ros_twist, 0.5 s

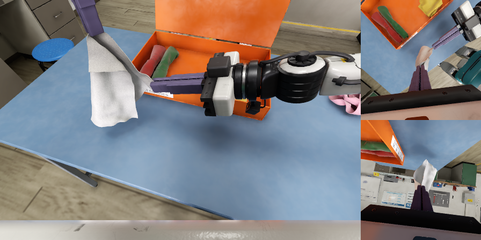R 420 49 199, 28 90 -32, -95 30 -1, 2. L 439 149 319, -1 1 -100, -74 -67 0, 2. Base. Head 0 55. Camera 142 0 460, 57 0 -82, 0 -100 0

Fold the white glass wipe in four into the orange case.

right_twist: {linear: {x: -0.016, y: -0.026, z: 0.035}, angular: {x: -0.44, y: 0.11, z: 0.24}}
right_gripper: {position: 0.000}
left_twist: {linear: {x: 0.011, y: 0.012, z: -0.013}, angular: {x: -0.10, y: -0.08, z: -0.46}}
left_gripper: {position: 0.000}
cmd_vel: {linear: {x: 0.000, y: 0.000}, angular: {z: 0.000}}
head: {pan: 0.00, tilt: 0.00}
